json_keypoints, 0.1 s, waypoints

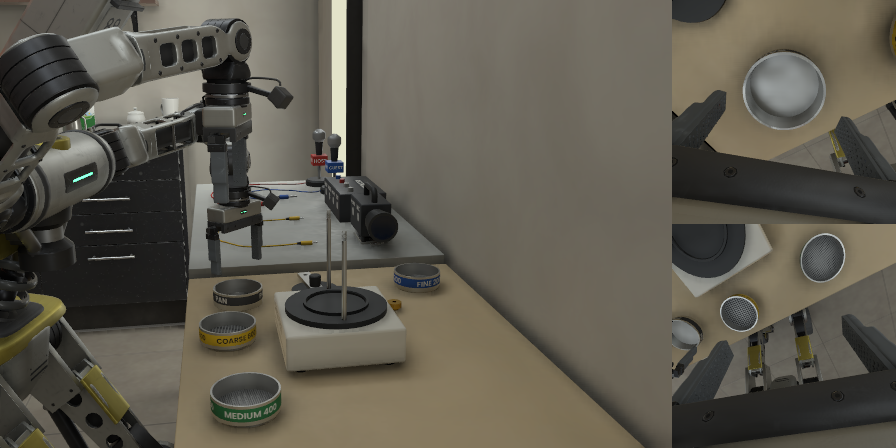R 390 -103 1096, 0 0 -100, 0 -100 0, 110. L 316 224 871, 1 0 -100, -50 -86 0, 110. Base. Camera 626 -1068 1298, -8 96 -26, 100 8 0
{"right": {"points": [390.2, -102.9, 1216.1, 390.3, -37.8, 1096.2, 390.2, -167.8, 1096.1]}, "left": {"points": [315.4, 224.9, 990.9, 283.6, 168.2, 870.9, 348.9, 280.7, 870.9]}, "base": [0.0, 0.0, 0.000]}

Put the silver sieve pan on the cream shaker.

{"right": {"points": [390.3, -102.8, 1216.1, 390.3, -37.8, 1096.1, 390.2, -167.8, 1096.0]}, "left": {"points": [315.6, 223.5, 949.3, 284.2, 167.1, 829.0, 347.8, 280.4, 829.5]}, "base": [-0.2, 0.0, 0.000]}
